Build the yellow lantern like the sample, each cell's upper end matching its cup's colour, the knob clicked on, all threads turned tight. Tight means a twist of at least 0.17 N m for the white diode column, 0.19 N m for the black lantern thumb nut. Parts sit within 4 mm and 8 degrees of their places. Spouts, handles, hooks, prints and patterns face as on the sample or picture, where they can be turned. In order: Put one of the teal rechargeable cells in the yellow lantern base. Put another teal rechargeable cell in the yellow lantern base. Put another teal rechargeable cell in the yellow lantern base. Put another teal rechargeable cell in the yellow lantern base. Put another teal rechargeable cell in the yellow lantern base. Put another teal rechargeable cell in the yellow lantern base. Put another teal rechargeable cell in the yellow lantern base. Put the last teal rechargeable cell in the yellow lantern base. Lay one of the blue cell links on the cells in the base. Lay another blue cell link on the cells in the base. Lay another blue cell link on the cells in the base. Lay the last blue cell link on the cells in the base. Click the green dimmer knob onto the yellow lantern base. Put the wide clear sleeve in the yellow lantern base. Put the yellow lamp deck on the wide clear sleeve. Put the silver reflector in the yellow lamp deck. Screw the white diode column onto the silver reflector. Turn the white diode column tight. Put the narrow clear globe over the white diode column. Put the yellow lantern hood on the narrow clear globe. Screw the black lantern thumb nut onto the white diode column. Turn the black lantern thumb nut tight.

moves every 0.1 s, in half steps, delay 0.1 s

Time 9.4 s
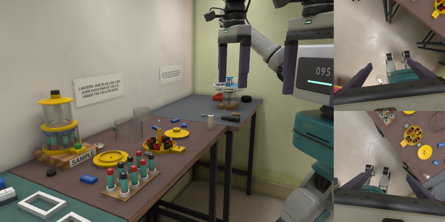C514 R557529447500600500480500598128e574474519 L583529385500600500480500598128e609474315

hold
R500496500 L500496500
R500482500e500482500 L500482500e500482500
R500466500e500464500 L500466500e500464500
R500454500e500456500 L500454500e500456500
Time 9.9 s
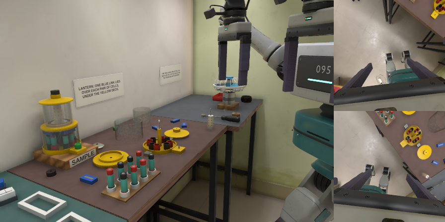C514 R557526447500600500480500598128e574473519 L583526385500600500480500598128e609473315

R500448500e502456498 L500448500e500456502
R500454500e500458498 L500454500e500458502
R500458500e500460500 L500458500e500460500
R500462500e500460500 L500462500e500460500
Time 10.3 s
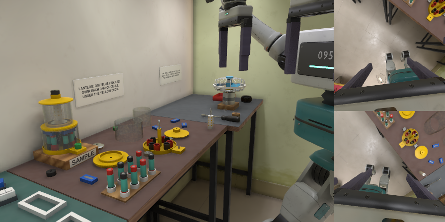C514 R557516447500600500480500598128e574463519 L583516385500600500480500598128e609463315

R500460500e500460500 L500462500e500460500
R500464500e500462500 L500464500e500462500
R500476500e498466502 L500474500e498466498
R500490500e498480502 Le498480498
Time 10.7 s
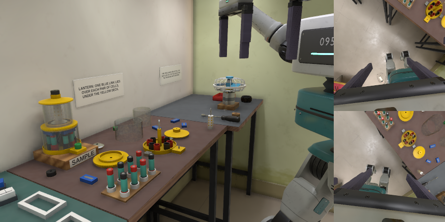C514 R557507447500600500480500598128e574454519 L583507385500600500480500598128e609454315

hold
hold
hold
hold
B501500499
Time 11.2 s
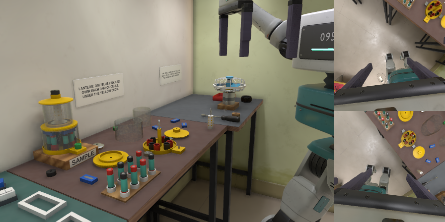C514 R557507447500600500480500598128e574451519 L583507385500600500480500598128e609452315

R500500500 B507500495
B518500488
B531499480
B542499473
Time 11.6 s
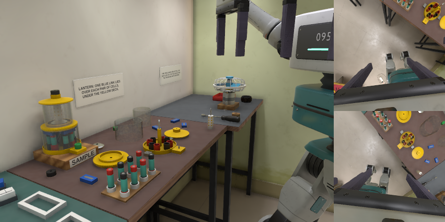C514 R553507448499600500483500598128e572451520 L578507385500600500483500598128e604452315

B550499467
L498500500 B557498462
B561498459
B563498458
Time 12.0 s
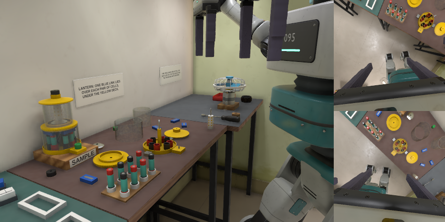C514 R532507455500600500493500600128e561451524 L550507389500600500493500600128e572452317

R501500502 B562497459
B558497461
B553498464
B545499469
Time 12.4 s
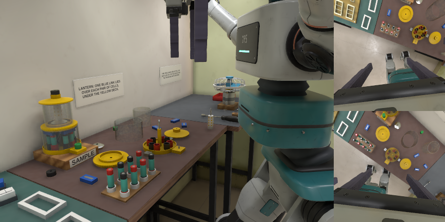C514 R510507466500600500506500600128e547452530 L519507399500600500506500600128e531452324

B536499476
B525499484
R502498499 B513500491
B503500493
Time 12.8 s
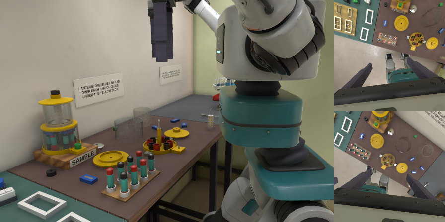C514 R498507473500600500512500599128e538452535 L503507405500600500512500599128e507452330

B499500485
B499500469
L499500503 B500500454
R499502503 B500500442
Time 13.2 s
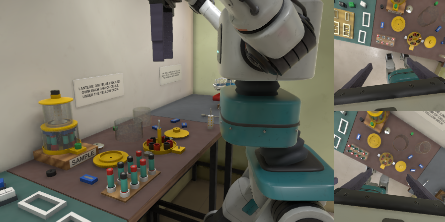C514 R502507478500600500519500598128e544451537 L503507410500600500519500598128e502452334

B500500435
B501500433
B501501436
R500500500 B500501442
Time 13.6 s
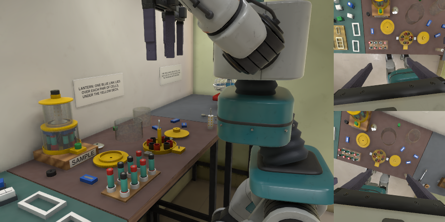C514 R515507492500600500538500592128e566452542 L502507425500600500538500592128e486452351

B500500453
B500499467
R498500499 B500500483
hold
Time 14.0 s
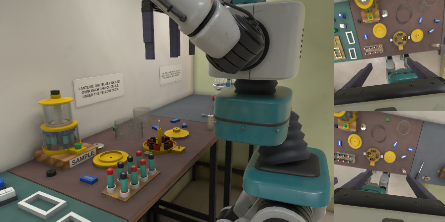C514 R524507500500600500550500587128e584452542 L503507435500600500550500587128e476452365

hold
R498500499
hold
hold
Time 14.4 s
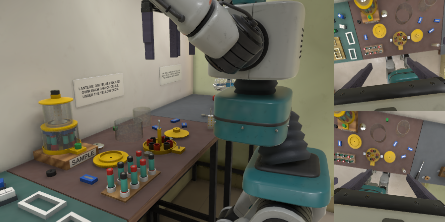C514 R524507499500600500550500587128e585451542 L502507435500600500550500587128e476452366

hold
E503503
E521521
E548549
E572574
E580582
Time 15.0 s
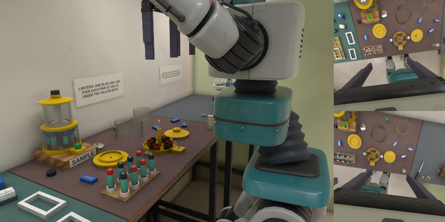C514 R524507499500600500550500587128e585451542 L503507435500600500550500587128e476452366

E566568
hold
hold
hold
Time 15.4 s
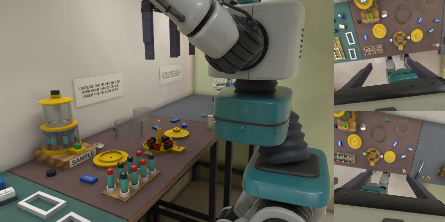C514 R524507499500600500550500587128e585451542 L502507435500600500550500587128e476452366

hold
hold
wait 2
R485524513500504500460 L494524490500500500460
R468552528500510500460 L488552479500500500460
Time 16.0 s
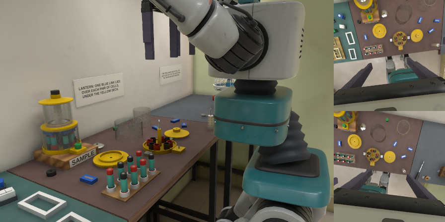C514 R524507499500600500550500587128e585451542 L502507435500600500550500587128e476452366

R454572536500514500460 L481574474500500500460
R450580541500514500500e475528512 L479586471e483540466
R450584541500514500460e474528511 L480590470e484542465
R451586540501514502460e471530510 L482590469e485546467
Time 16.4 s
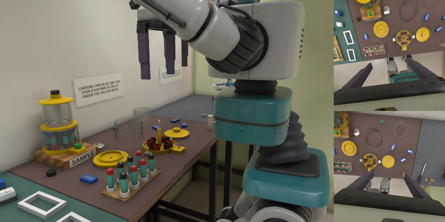C514 R515521507500600500558500582100e579457545 L499522429500600500550500587128e472459359

R453588539501516502460e468534509 L483590471e486546471
R455590538501516502460e467536507 L485590474500500500460e486546476
R456590537501514502478e466536506 L484592477500500500460e488546479
R458592536501514502500e465538504 L485594478500500500460
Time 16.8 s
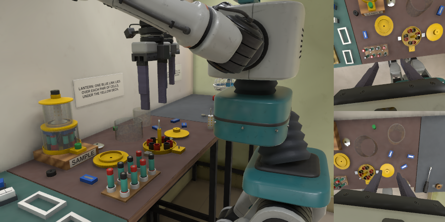C514 R505541515501600500567500574046e572465547 L495542423500600500550500587073e469470353

R461594532501516502500 L489594481500500500477
R465598527501516502500 L491592484
R470600524501514502500 L494580490
R477598520501514502500 L497562495
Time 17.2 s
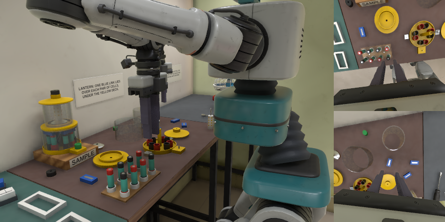C514 R496562522501600500575500566042e564474547 L492563419501600500550500586029e466481350

R485588513501514502500e475536496 L499534498
R491574508501510502500
R495542503501506502500 L498500501
hold
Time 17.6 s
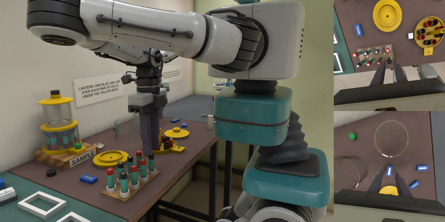C514 R492582525501600500581499559042e557484546 L492572418501600500550500587029e465485351

hold
hold
hold
L500516500
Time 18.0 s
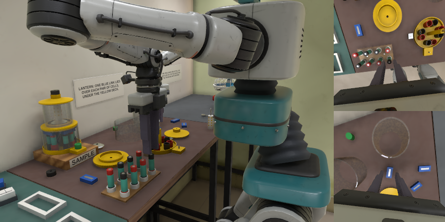C514 R492584525500600501582500558042e557484546 L492572418500600500550500587029e465486351

L500532500e495508507
L500536500
L500532500501500502500
L502522499
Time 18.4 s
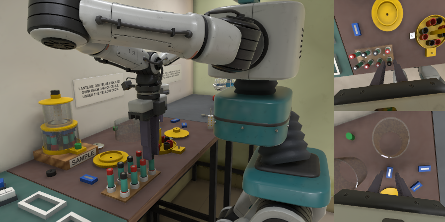C514 R492584525500600501582500558042e557484546 L492578418500600500550500587029e464487352

L502510499
hold
hold
L500500500500500500485
hold
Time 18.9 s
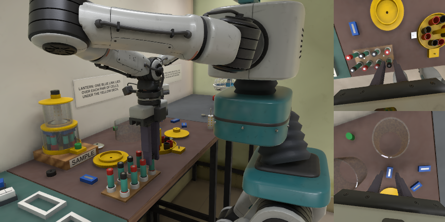C514 R492584525500600501582500558042e557484546 L492581418500600500550500586029e464489353

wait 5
L500500500500500500497
hold
hold
L500468500
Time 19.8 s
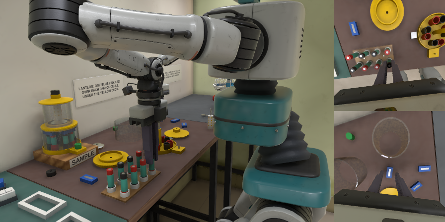C514 R492584525500600501582500558042e557484546 L492581418500600500550500586016e464489353

L500434504
L504414523
L510412545e500444544
L514422568
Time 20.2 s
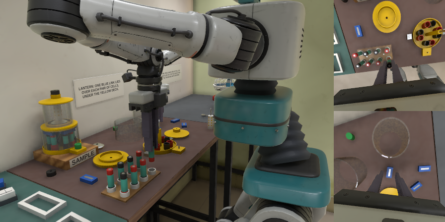C514 R492584525500600501582500558042e557484546 L492568420500600501550500586016e465483353

L518436584
L520452595
L521464601e504470606
L522474605e511476607
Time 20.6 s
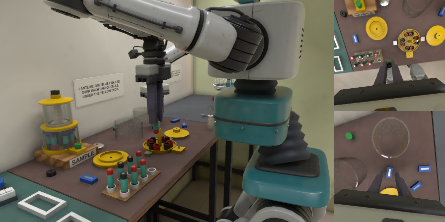C514 R492584525500600501582500558042e557484546 L496554438499600500550500586016e464473372

L522482605e517486606
L523492607e522496603
L521502604e525508599
L518520587e522516582
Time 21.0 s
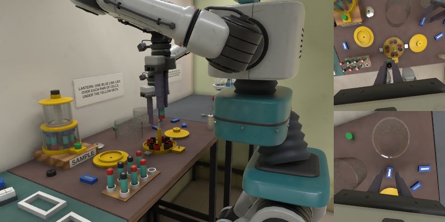C514 R492584525500600501582500558042e557484546 L501549461500600499550501587016e468469396

L513536566e517520562
L505552536
L499558510
L497538499
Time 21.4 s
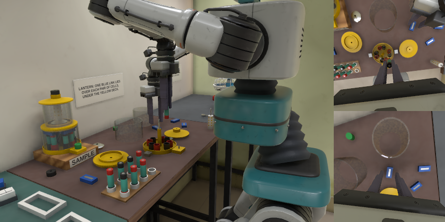C514 R492584525500600501582500558042e557484546 L504557476500600499550501586016e471474411

L499512498
hold
hold
hold
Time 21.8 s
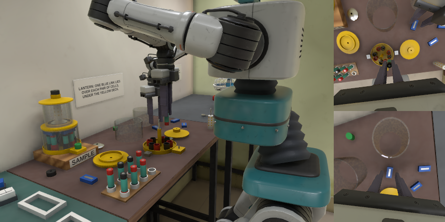C514 R492584525500600501582500558042e557484546 L504561476500600500550500586016e471476411

hold
hold
L500522500
L500544500
L500554500
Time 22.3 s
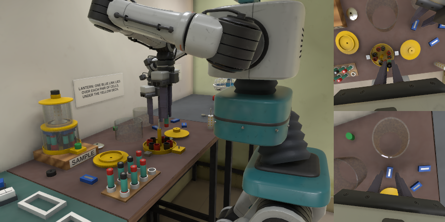C514 R492584525500600501582500558042e557484546 L504565476500600500550500586016e471477411

L500554500
L500546500
L500534500
L500530500
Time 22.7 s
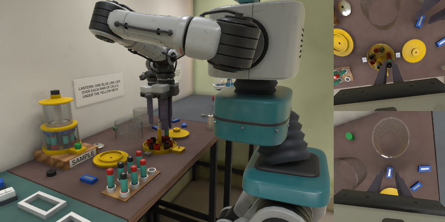C514 R492584525500600501582500558042e557484546 L504576476500600500550500586016e470483414

L500528500
L500518500
hold
hold
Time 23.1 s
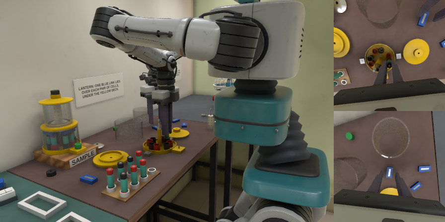C514 R492584525500600501582500558042e557484546 L504580476500600500550500586016e470486415

L500500500500500500513
hold
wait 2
L500496500
L500468500
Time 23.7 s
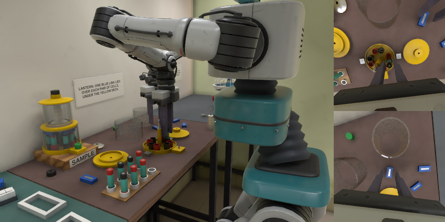C514 R492584525500600501582500558042e557484546 L504580476500600500550500586029e470486415

L500436500e503460489
L500412500e505448485
L498402497e504450479
L490414475e497456463
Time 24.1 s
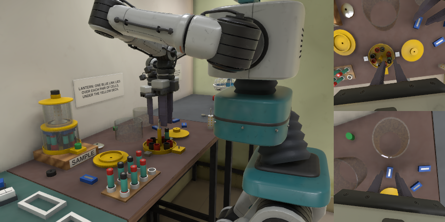C514 R492584525500600501582500558042e557484546 L504568476500600501550500587029e470479412

L480434449
L469460426
L460486407
L459506401
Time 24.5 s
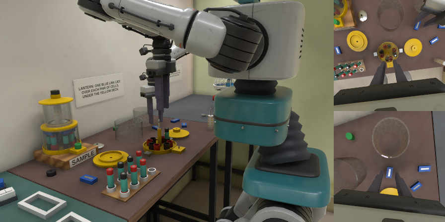C514 R492584525500600500582500558042e557484546 L500553466499600501550500586029e468471399

L459520401e482510397
L460530403497500499500e489514398
L460536407
L462546411
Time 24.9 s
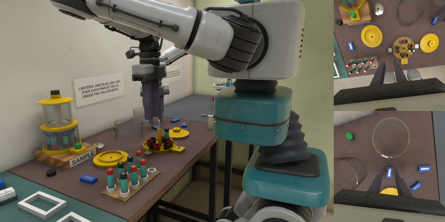C514 R492584525500600500582500558042e557484546 L491556444500600501550499586029e463474375

L465554416
L474558434
L482556457
L491534480
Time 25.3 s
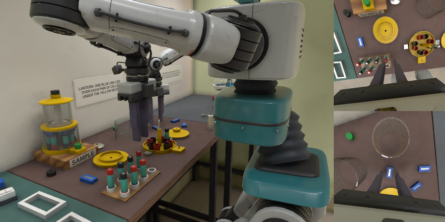C514 R492584525500600500582500558042e557484546 L483568426500600501550499586029e464482356

L497510495
hold
hold
hold
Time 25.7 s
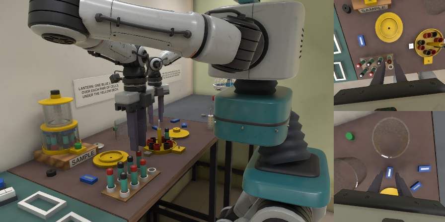C514 R492584525500600501582500558042e557484546 L482572424500600500550500586029e464485353

hold
hold
L498516501
L498534501e495510507
L500538500e495510512
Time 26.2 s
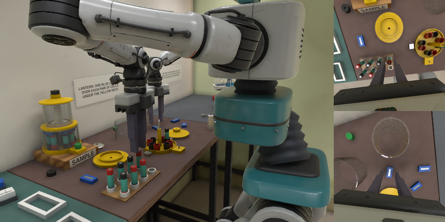C514 R492584525500600501582500558042e557484546 L482574424500600500550500586029e464485354

L500534500
L500522500
L500510500
hold
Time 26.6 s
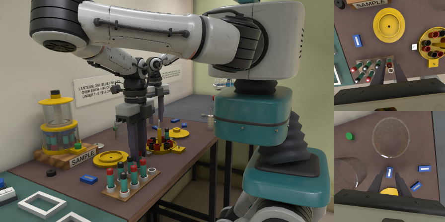C514 R492584525500600501582500558042e557484546 L482581424500600500550500587029e463488356

hold
L500500500500500500485
hold
hold
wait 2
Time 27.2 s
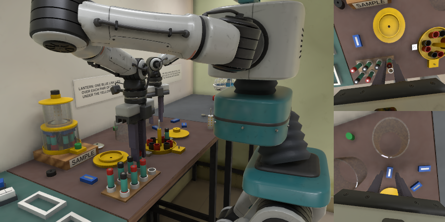C514 R492584525500600501582500558042e557484546 L482581424500600500550500587016e463488356

hold
L500500500500500500497
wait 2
L500470500
L501440502
L502418503
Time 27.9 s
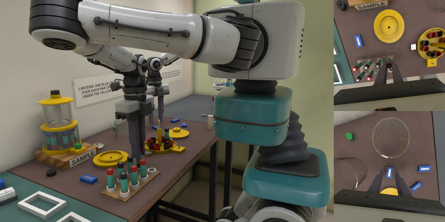C514 R492584525500600501582500558042e557484546 L482576424500600500550500586016e463487355

L504408511
L510412533e504450528
L517424557e499450558
L522440575e497456578
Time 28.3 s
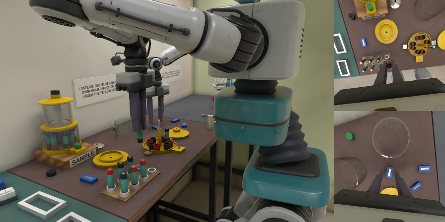C514 R492584525500600501582500558042e557484546 L484557429500600500550500586016e465478356

L527456583e497464592
L530468591e500472597
L529476594e508480597
L530484596e512488597
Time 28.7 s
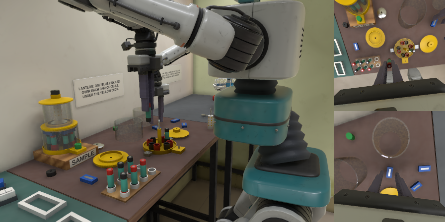C514 R492584525500600501582500558042e557484546 L490548448500600499550501587016e465470376

L530492596e517494597
L530504596e520504595
L528516592e524512590
L521536573e519518570
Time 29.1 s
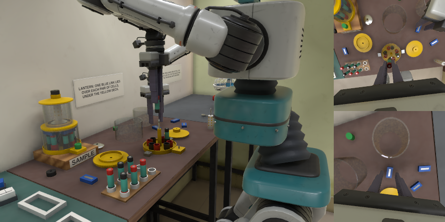C514 R492584525500600501582500558042e557484546 L497547470500600499550501587016e469468398

L513552550
L506560527
L500560507
L499536498
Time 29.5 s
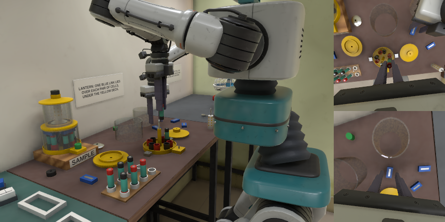C514 R492584525500600501582500558042e557484546 L499558479500600499550501587016e472474411

L499512498
L500500500
hold
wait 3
L498522501
